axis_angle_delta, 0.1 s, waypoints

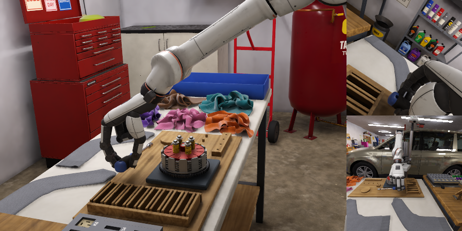R 735 271 74, -1 5 -100, 94 35 1, 26, tips 21 42 176, 34 89 177, 8 89 178, -14 58 82, -30 58 75. Base. Camera 11 933 506, 61 -74 -30, -78 -63 -4

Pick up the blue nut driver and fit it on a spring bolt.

position: -1.1 -1.5 6.9; rotation: 0.89 0.45 0.04 9.5; gripper: 1.2; thumb: 0.3 3.0 -1.0; index: -0.2 -1.5 -0.5; middle: -0.1 -1.5 -0.6; ring: 0.0 0.2 -0.3; little: 0.0 0.1 -0.2
base: 0.0 0.1 0.0
